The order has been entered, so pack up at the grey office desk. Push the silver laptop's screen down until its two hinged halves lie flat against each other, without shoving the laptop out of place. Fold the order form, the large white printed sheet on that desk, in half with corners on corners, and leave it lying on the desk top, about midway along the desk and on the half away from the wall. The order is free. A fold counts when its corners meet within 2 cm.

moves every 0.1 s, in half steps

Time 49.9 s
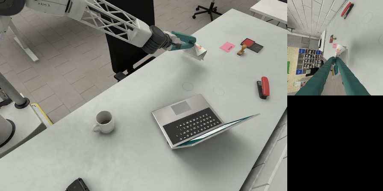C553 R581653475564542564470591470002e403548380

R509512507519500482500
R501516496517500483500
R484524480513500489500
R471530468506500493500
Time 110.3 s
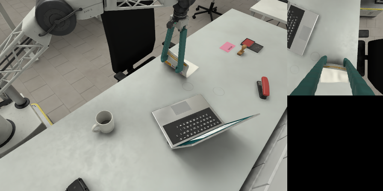C553 R550677447504600504435500576099e424576400

R488500491
hold
hold
R500498500
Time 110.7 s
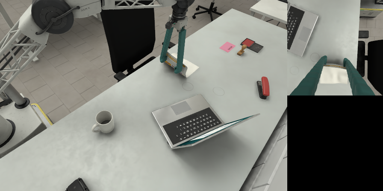C553 R549677446504600504435500576099e423574399

hold
hold
hold
R500482500
R500466500501500497500
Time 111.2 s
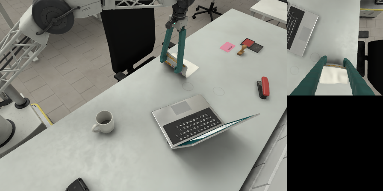C553 R549676446504600504435500576099e423574399

R500458500
R503460501503500497500
R512468509505500496500
R519472517506500493500
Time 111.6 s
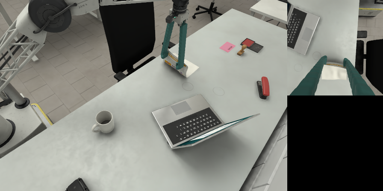C553 R550668447507600506435500576099e421572398

R527486526507500491500
R533498531509500490500
R534502530509500490500
R534506528509500490500
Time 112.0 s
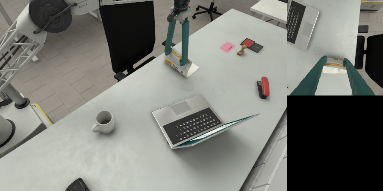C553 R555667452512599510435500576099e422572398

R531510527509500490500
R528512524507500491500
R527514522505500492500
R523512521506500493500
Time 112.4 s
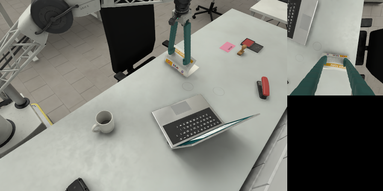C553 R563670458518597515435500576099e423573399

R513506512
R506500504
hold
hold
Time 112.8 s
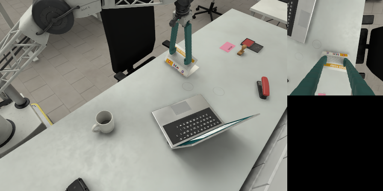C553 R565671460519597517435499576099e423574399

hold
R507506506501500497500
R516514513502500495500
R519520517502500495500
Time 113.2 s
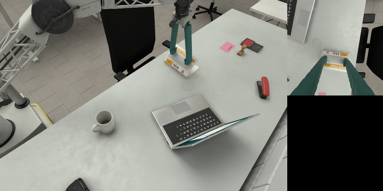C553 R566672461521596518435500576099e423574399

R518518515503500497500
R516518513503500497500
R515520512
R512520510501500497500
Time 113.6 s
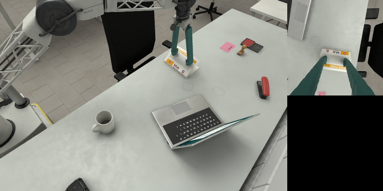C553 R569676464522596519435500576099e425577400

R512522510
R512518510503500497500
R512516510
R506510504
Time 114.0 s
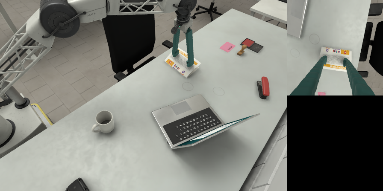C553 R572681466523595520435500576099e426579401

hold
R500498500
hold
hold
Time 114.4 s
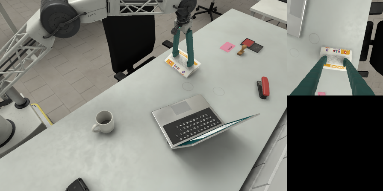C553 R573681467524595520435500576099e426579401

hold
hold
hold
hold
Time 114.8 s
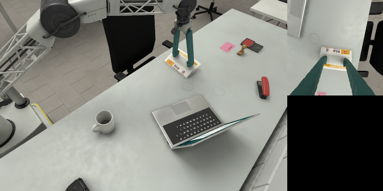C553 R573681467524595520435500576099e426579401

hold
hold
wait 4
R503510501
R506522504
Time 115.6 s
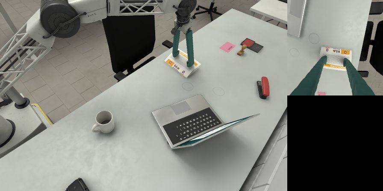C553 R573681467524595520435500576099e427579401

R507528506
R504524505
R503522503
R503520501
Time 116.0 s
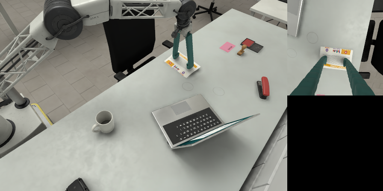C553 R574687468524595520435500576099e428582402

R501518502
R500516500
R500512500
hold
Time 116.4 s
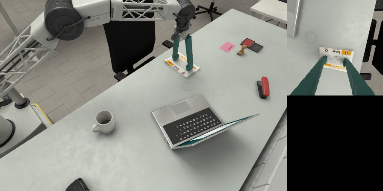C553 R574691468524595520435500576099e428582402

hold
hold
R500494500
R500490500
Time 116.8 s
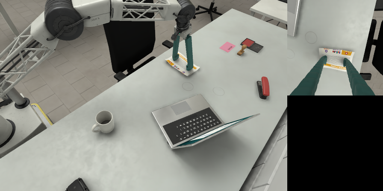C553 R574690468524595520435500576099e428582402

R499488498
R497490499
R497488499
R500488500
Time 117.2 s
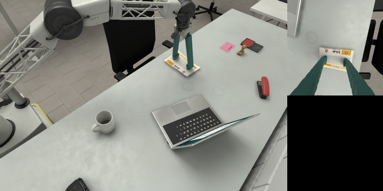C553 R574688468524595520435500576099e428582402

R499488498
R499488498
R497486499
R497486499
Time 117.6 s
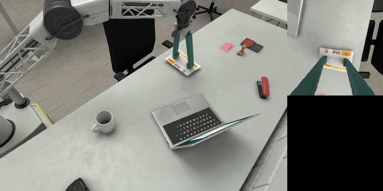C553 R574686468524595520435500576099e428581402

R497486497
R497486497
R497486497
R497486497
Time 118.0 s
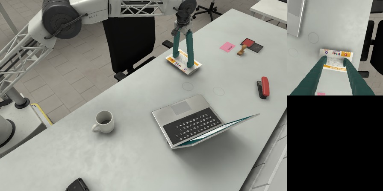C553 R573683467524595520435500576099e427580402

R497486497
R497486497
hold
hold
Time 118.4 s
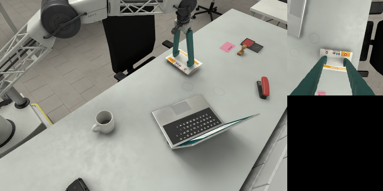C553 R573681467524595520435500576099e427580401

hold
hold
R510496511
R523494521
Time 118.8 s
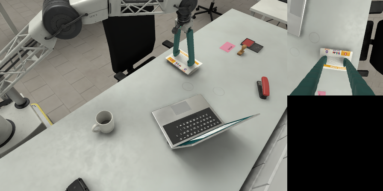C553 R574680468524595520435500576099e428581402

R529498526
R527500520
R516510513
R506520504
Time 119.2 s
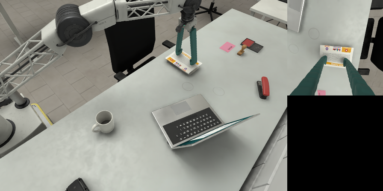C553 R579682472523595520435500576099e434592406

R499520498
R497518497
R494518496
R494518496
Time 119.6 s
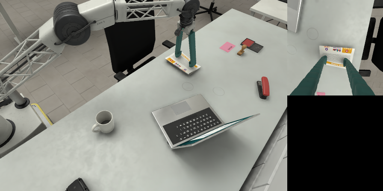C553 R578687471524595520435500576099e433590405

R493516494
R494514496
R496514495
R496514495
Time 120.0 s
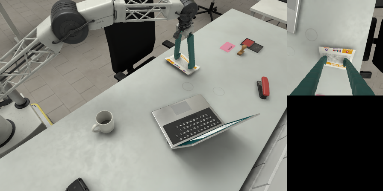C553 R577690470524595520435500576099e431588404

R497510497
hold
hold
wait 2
R500488500
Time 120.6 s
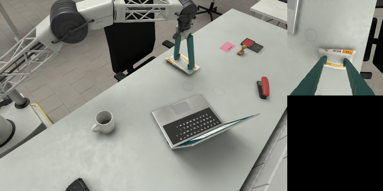C553 R577691470524595520435500576099e431587404

R500476500
R501468502502500499500
R503466503
R506466504501500497500
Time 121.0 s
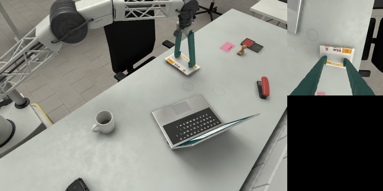C553 R577685471524595521435500576099e431587404

R509470507503500497500
R519472517504500494500
R530482525506500493500
R535490532506500493500
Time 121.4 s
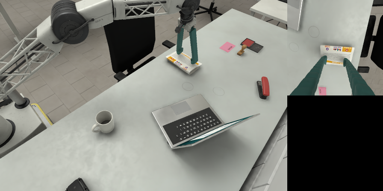C553 R581680474527593523435500576099e432589405

R534494528508500493500
R522506520506500493500
R512516509504500494500
R501522504
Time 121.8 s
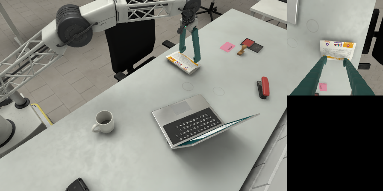C553 R586682478530592526435500576099e434592405

R497524499
R497522497
R496520495
R494518496
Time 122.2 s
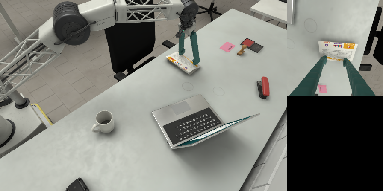C553 R586687478531591527435500576099e432589405

R494516496
R494516496
R495512493
R493508494
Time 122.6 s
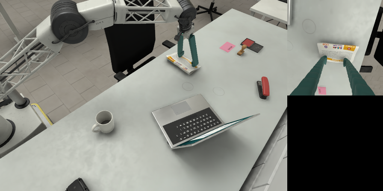C553 R585690477531591527435500576099e431587404

R493504492
R491500493
R491500493
R491498493
